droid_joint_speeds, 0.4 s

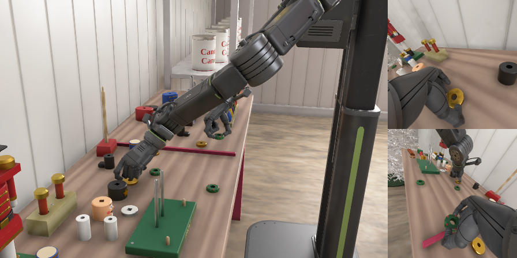R joints 39 9 -91 94 19 -47 64, 326 176 58, -23 28 -93, 77 64 0, 18, tips 14 18 91, 14 59 92, 5 38 54, -9 35 49, -18 35 44. L joints 44 54 -83 75 16 -47 128, 545 414 17, 28 -16 -95, -50 -86 0, 32, tips 13 -9 92, 12 -70 93, 6 -37 62, -8 -34 55, -18 -33 50. Torso joints 765. Base. Camera 196 1318 507, 17 -92 -34, -98 -19 1

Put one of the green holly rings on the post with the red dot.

[0.30, 0.67, 0.02, 0.44, 0.47, 0.17, -0.23, 0.97, 0.000, 0.000, 0.000, 0.000, 0.000, 0.000, 0.000, 0.000, 0.000, 0.000, 0.000, 0.000, 0.000, 0.000, 0.000, 0.00, 0.00, 0.00, 0.00, 0.00, 0.00, 0.00, 0.58, 0.000, 0.000, 0.000, 0.000, 0.000, 0.000, 0.000, 0.000, 0.000, 0.000, 0.000, 0.000, 0.000, 0.000, 0.000, -0.001, 0.000, 0.000, 0.000]
